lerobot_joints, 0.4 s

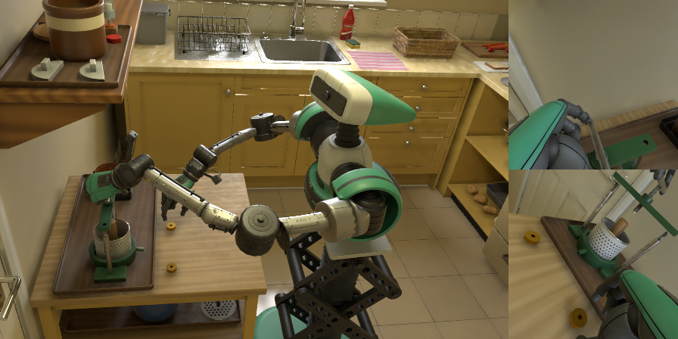R joints 54 52 -58 111 49 -54 24, 532 -120 56, 11 6 -99, 85 52 13, 33, tips 15 14 125, 15 80 125, 6 43 75, -10 40 66, -21 39 59. L joints 94 18 -71 55 77 -56 48, 716 16 254, 2 -53 -85, -100 -3 0, 60, tips 16 6 125, 16 -93 126, 7 -45 63, -10 -43 56, -22 -42 51. Torso joints 261. Base. Camera 492 1120 1078, -14 -82 -56, -99 12 8
{"right_j1.pos": 53.7, "right_j2.pos": 51.7, "right_j3.pos": -57.7, "right_j4.pos": 110.8, "right_j5.pos": 48.9, "right_j6.pos": -54.1, "right_j7.pos": 23.8, "right_grip.pos": 35, "right_thumb_x.pos": 15.1, "right_thumb_y.pos": 13.6, "right_thumb_z.pos": 124.6, "right_index_x.pos": 15.3, "right_index_y.pos": 80.3, "right_index_z.pos": 125.3, "right_middle_x.pos": 6.4, "right_middle_y.pos": 43.3, "right_middle_z.pos": 74.7, "right_ring_x.pos": -10.0, "right_ring_y.pos": 40.0, "right_ring_z.pos": 66.3, "right_little_x.pos": -21.0, "right_little_y.pos": 38.8, "right_little_z.pos": 59.3, "left_j1.pos": 94.3, "left_j2.pos": 18.4, "left_j3.pos": -71.2, "left_j4.pos": 54.7, "left_j5.pos": 76.6, "left_j6.pos": -56.3, "left_j7.pos": 47.8, "left_grip.pos": 62, "left_thumb_x.pos": 15.8, "left_thumb_y.pos": 5.7, "left_thumb_z.pos": 124.6, "left_index_x.pos": 15.6, "left_index_y.pos": -93.2, "left_index_z.pos": 125.9, "left_middle_x.pos": 6.7, "left_middle_y.pos": -44.7, "left_middle_z.pos": 62.5, "left_ring_x.pos": -10.4, "left_ring_y.pos": -43.1, "left_ring_z.pos": 55.6, "left_little_x.pos": -22.0, "left_little_y.pos": -41.7, "left_little_z.pos": 51.0, "t1.pos": 260.8, "forward.pos": 0.0, "left.pos": 0.0, "turn_left.pos": 0.0}

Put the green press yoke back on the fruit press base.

{"right_j1.pos": 53.6, "right_j2.pos": 51.8, "right_j3.pos": -57.7, "right_j4.pos": 110.9, "right_j5.pos": 48.8, "right_j6.pos": -54.1, "right_j7.pos": 23.9, "right_grip.pos": 34, "right_thumb_x.pos": 14.9, "right_thumb_y.pos": 13.5, "right_thumb_z.pos": 124.9, "right_index_x.pos": 15.3, "right_index_y.pos": 80.4, "right_index_z.pos": 125.3, "right_middle_x.pos": 6.4, "right_middle_y.pos": 43.3, "right_middle_z.pos": 74.7, "right_ring_x.pos": -10.1, "right_ring_y.pos": 39.9, "right_ring_z.pos": 66.5, "right_little_x.pos": -20.7, "right_little_y.pos": 38.8, "right_little_z.pos": 59.3, "left_j1.pos": 93.2, "left_j2.pos": 18.7, "left_j3.pos": -71.3, "left_j4.pos": 55.4, "left_j5.pos": 76.0, "left_j6.pos": -55.5, "left_j7.pos": 48.2, "left_grip.pos": 47, "left_thumb_x.pos": 18.3, "left_thumb_y.pos": -29.3, "left_thumb_z.pos": 125.6, "left_index_x.pos": 17.9, "left_index_y.pos": -55.3, "left_index_z.pos": 122.7, "left_middle_x.pos": 6.7, "left_middle_y.pos": -44.7, "left_middle_z.pos": 62.4, "left_ring_x.pos": -10.6, "left_ring_y.pos": -43.4, "left_ring_z.pos": 55.3, "left_little_x.pos": -21.3, "left_little_y.pos": -41.0, "left_little_z.pos": 51.2, "t1.pos": 260.9, "forward.pos": 0.1, "left.pos": 0.1, "turn_left.pos": 0.0}
